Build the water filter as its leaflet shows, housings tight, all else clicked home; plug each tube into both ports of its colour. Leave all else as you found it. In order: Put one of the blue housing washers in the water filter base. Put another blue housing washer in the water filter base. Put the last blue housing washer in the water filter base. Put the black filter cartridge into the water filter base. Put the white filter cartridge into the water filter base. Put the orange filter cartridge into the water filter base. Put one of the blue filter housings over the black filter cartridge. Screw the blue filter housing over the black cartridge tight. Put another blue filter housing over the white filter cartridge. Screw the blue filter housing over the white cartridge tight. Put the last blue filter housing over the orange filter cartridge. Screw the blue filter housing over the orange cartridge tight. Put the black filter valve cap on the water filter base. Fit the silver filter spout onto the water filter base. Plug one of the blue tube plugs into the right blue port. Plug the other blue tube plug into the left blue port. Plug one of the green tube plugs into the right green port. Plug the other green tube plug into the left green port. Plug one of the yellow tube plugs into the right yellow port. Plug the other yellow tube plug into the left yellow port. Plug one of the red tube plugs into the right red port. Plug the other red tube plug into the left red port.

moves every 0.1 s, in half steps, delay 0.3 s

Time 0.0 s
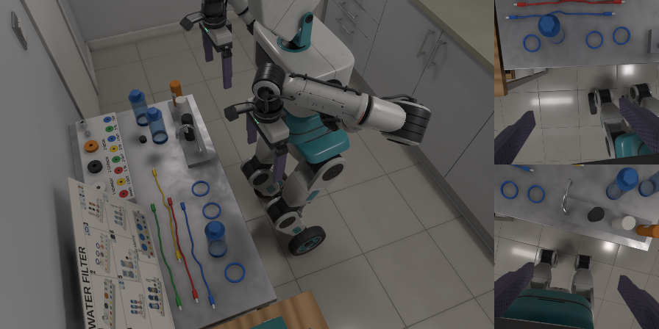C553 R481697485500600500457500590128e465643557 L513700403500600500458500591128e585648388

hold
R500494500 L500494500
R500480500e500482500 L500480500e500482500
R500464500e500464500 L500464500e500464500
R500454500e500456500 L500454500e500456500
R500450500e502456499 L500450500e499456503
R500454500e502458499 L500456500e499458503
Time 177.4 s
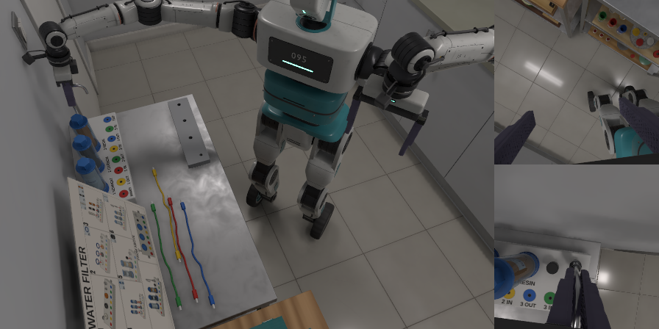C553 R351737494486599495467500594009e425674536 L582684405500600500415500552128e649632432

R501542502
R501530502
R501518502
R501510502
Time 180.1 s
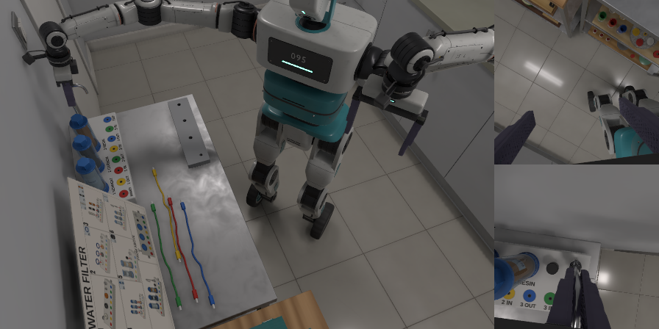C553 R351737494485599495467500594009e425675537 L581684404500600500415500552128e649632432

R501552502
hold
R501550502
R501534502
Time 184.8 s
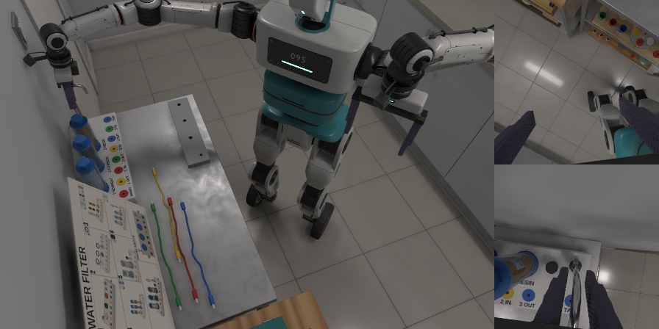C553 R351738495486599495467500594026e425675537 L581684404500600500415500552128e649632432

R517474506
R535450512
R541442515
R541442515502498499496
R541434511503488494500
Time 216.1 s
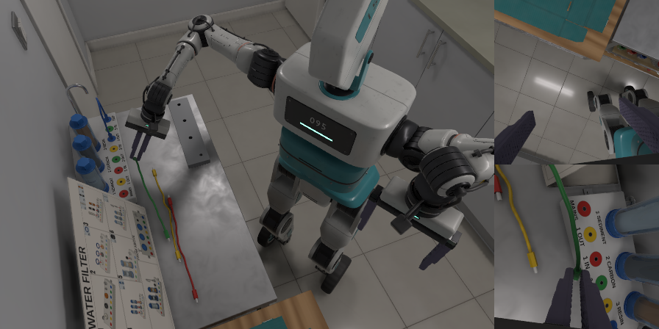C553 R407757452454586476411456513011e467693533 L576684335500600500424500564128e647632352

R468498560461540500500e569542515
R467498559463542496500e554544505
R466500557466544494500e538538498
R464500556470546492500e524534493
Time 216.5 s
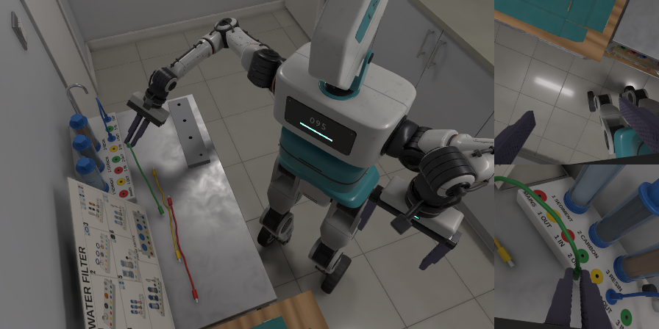C553 R400756465444574464421464549011e488702544 L576684335500600500424500564128e647632352

R459500557473546490500e508530490
R457502558477548488500e493526488
R448504554481544488500e475518485
R432510550487530489500e455504482
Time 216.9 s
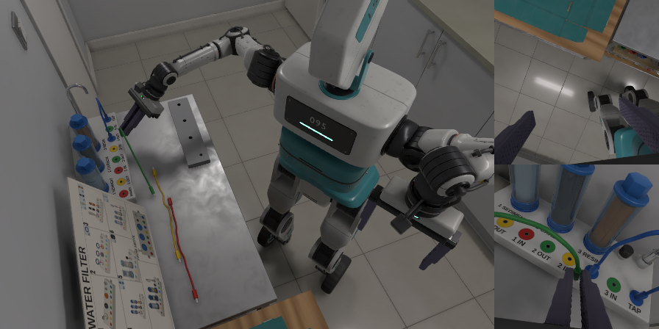C553 R392756478435568466442484580011e497711544 L576684335500600500424500564128e647632352

R436512538493516492500e455492487
R466506518498508497500e475494494
R493500504
hold
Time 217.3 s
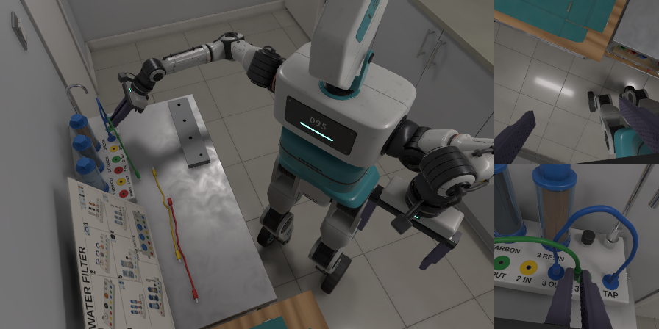C553 R379758489433570475465500594011e492715541 L576684335500600500424500564128e647632352

hold
R500504500
R500510500497498499500
R500516500
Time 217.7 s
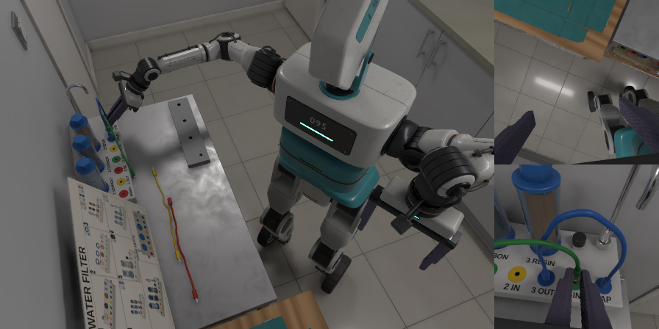C553 R377758491433571477467500595011e489714540 L576684335500600500424500564128e647632352

R502518499
R500510500
hold
hold
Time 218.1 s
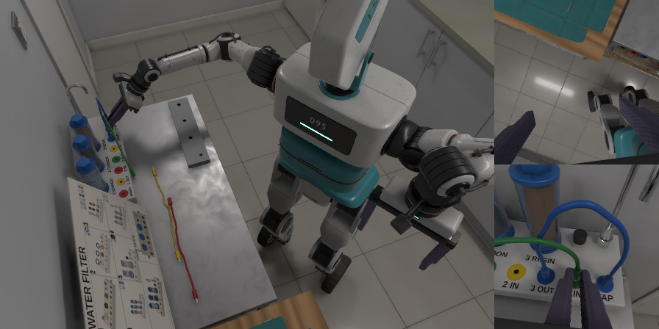C553 R377760491434571476467501594011e489714540 L576684335500600500424500564128e647632352

R503518501502500496500
R503532501503500494500
R505542501503500489500
R508548505502500487500e490502494
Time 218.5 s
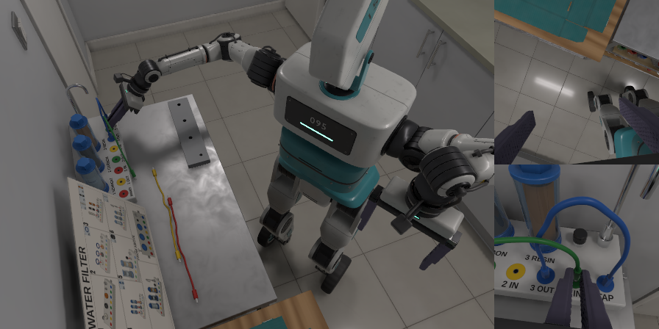C553 R377761491433570476467501594011e489714540 L576684335500600500424500564128e647632352

R510552506500500493500
R512550505500500496500
R509546504505500481500
R504544502511500468500
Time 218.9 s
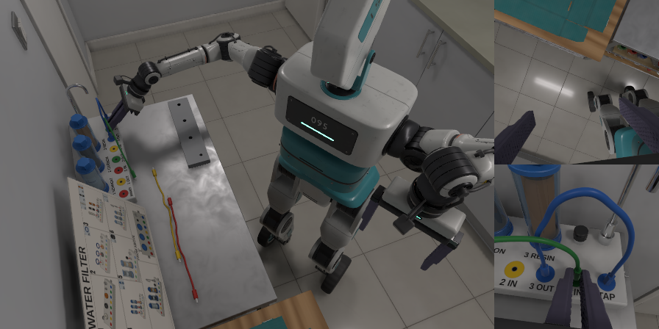C553 R377763491434571476466501594011e488714539 L576684335500600500424500564128e647632352

R503530501505500481500
R503514501497500502500
R500504500495500508500
R500494500499500505500
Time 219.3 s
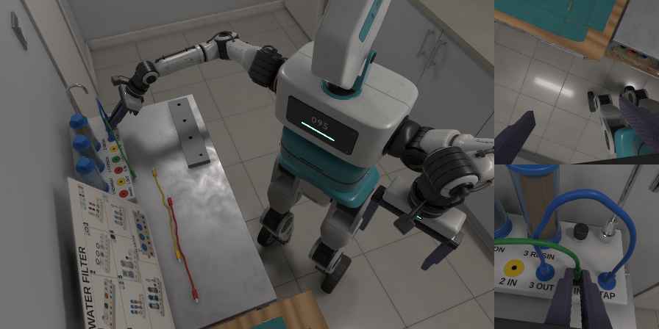C553 R377763491437575478467500594011e486713539 L577684335500600500424500564128e647632352

R499492498e504504500
Re503506498
hold
hold
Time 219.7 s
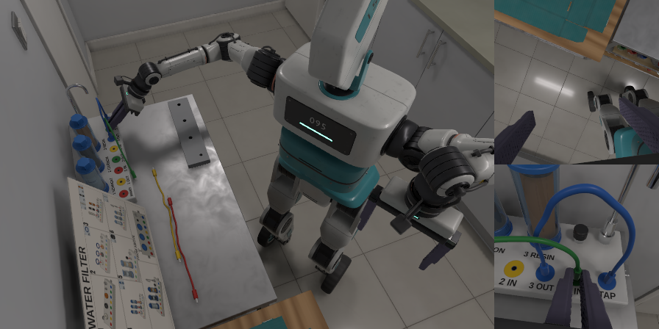C553 R377763491434571476467501594011e489714540 L575684335500600500423500564128e647632352

R499492498499500503512
hold
hold
hold
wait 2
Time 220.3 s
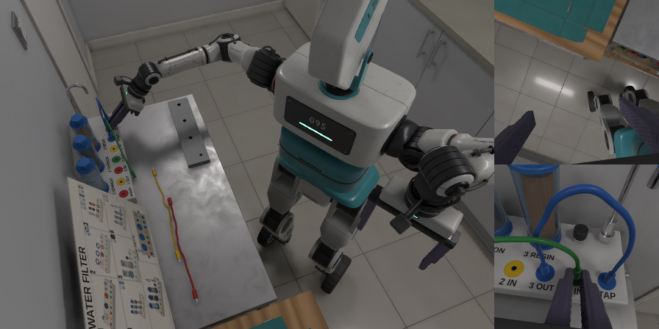C553 R377763491434571476467501594011e489715539 L575683335500600500424500564128e647632352

hold
hold
hold
hold
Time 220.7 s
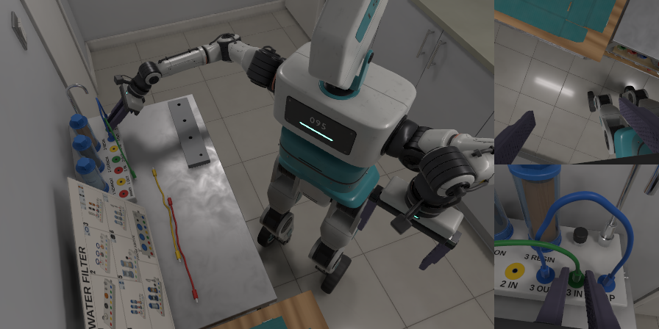C553 R376762490433570476467501594023e489715539 L576684335500600500424500564128e647632352

R530496512
R561490517497500499495
R573490499486498492500e558486524
R571496470474498483500e536462525
R564502432462498476500e515468517
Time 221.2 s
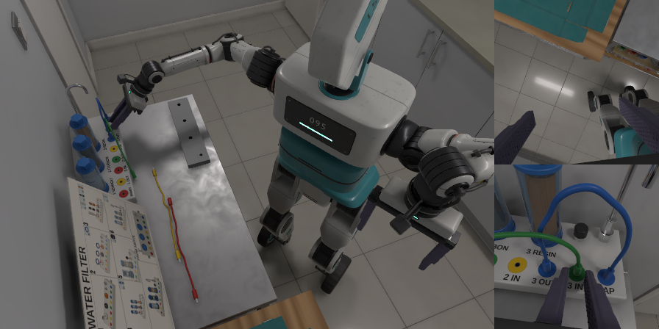C553 R381762492433570476467501594023e492715540 L575684335500600500424500564128e647632352

R558506401454498474500e498490504
R555508384453498472500e484490500
R554508382452498470500
R554506382451498471500
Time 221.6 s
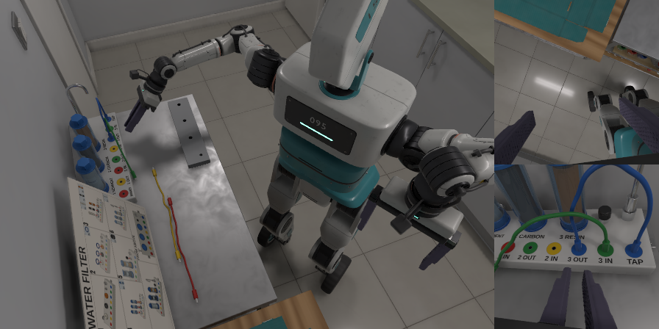C553 R396761482443571459468526591018e501710545 L576684335500600500423500564128e647632352

R549504390453498475500
R530500433472498484500
R508500479
R501500497
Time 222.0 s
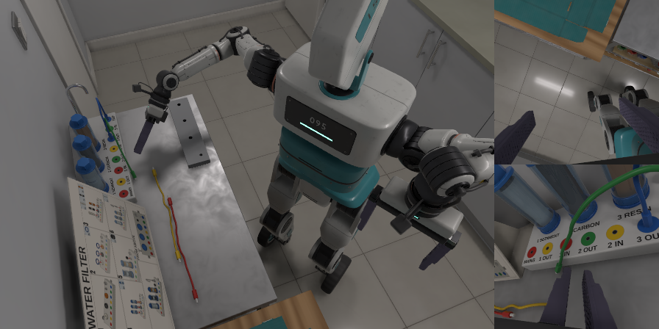C553 R408762457458562434477563574018e498711544 L576684335500600500424500564128e647632352

hold
R499502498
R491516484498502501500
R483528468498506501500
R479532464
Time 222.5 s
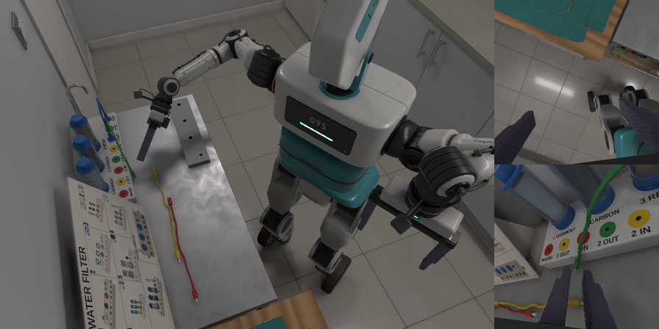C553 R411762451461559429480570569018e497713543 L576684335500600500424500564128e647632352

R481528467
R487518478
R494508490
R498504497
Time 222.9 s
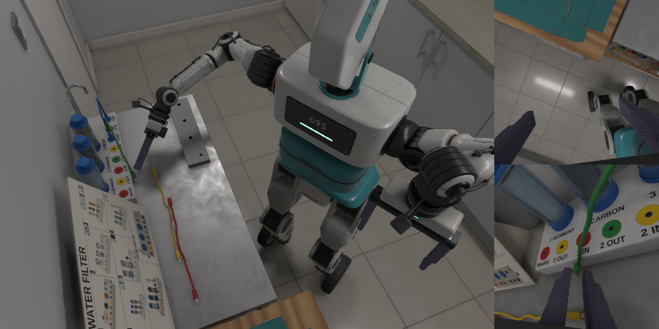C553 R407768444459558430481570569018e491714541 L576684335500600500424500564128e647632352

hold
hold
R500500500500500500482
hold
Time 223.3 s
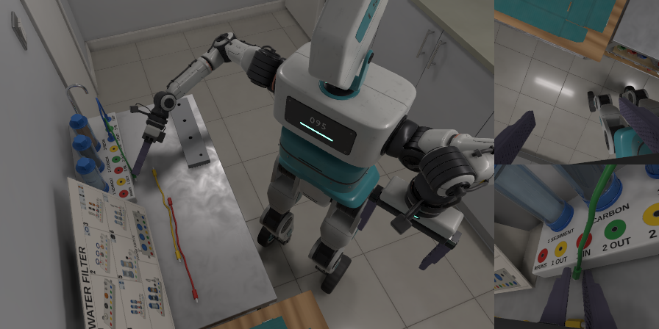C553 R406770442459558430481570569018e487714539 L576684335500600500424500564128e647632352

hold
hold
hold
hold
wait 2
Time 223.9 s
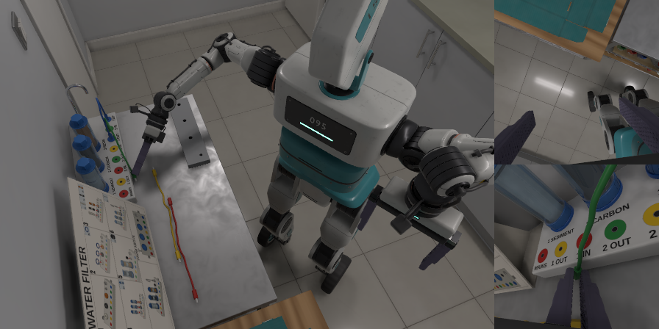C553 R406770442459558430481570569010e487714539 L576684335500600500424500564128e647632352

R502478515516500507500
R502456531530500515500e503462517
R497454534537498520500e504476511
R491464536541500522500e499486505
R484470535542500524500e488486500
